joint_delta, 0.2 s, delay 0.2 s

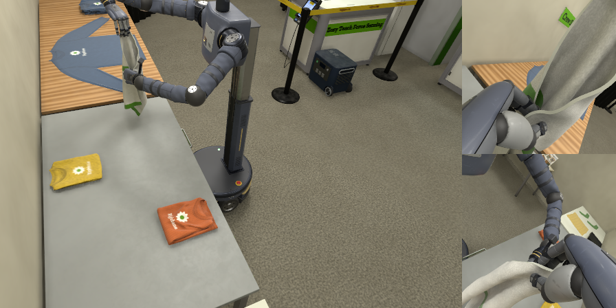R joints 93 28 -64 69 123 -100 -62, 533 -97 1342, -3 8 -100, -42 90 9, 0, tips 18 47 121, 23 58 125, 4 56 125, -12 52 122, -28 54 109. L joints 64 33 -82 89 139 -29 0, 507 -67 1143, -50 -79 -36, -84 54 -3, 0, tips 14 -45 122, 17 -59 126, 4 -54 125, -12 -50 122, -27 -51 110. Torso joints 865. Base. Camera 718 1495 2026, -34 -63 -69, -91 40 8

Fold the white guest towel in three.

R500555481568479592603500t501524487i497481492m500494496r500501500l500499500 L536464515409506351460500t504475487i503522491m501508496r500499500l500500500 B500500500
